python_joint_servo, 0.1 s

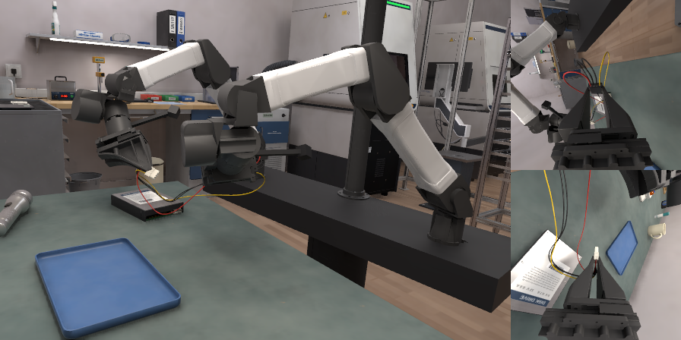R joints -1 36 77 55 43 48, 492 -162 114, 16 73 -66, 63 44 64, 7. L joints 24 45 63 75 29 1, 368 -2 126, -38 -79 -48, 13 47 -87, 22. Camera 884 602 312, -66 -72 -23, -74 66 6
right.servo_j([-0.023, 0.629, 1.349, 0.957, 0.744, 0.833])
right.gripper.move(0.007)
left.servo_j([0.421, 0.782, 1.105, 1.315, 0.501, 0.024])
left.gripper.move(0.022)

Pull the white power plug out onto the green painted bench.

right.servo_j([-0.019, 0.629, 1.349, 0.940, 0.755, 0.837])
right.gripper.move(0.000)
left.servo_j([0.421, 0.782, 1.105, 1.315, 0.508, 0.024])
left.gripper.move(0.012)
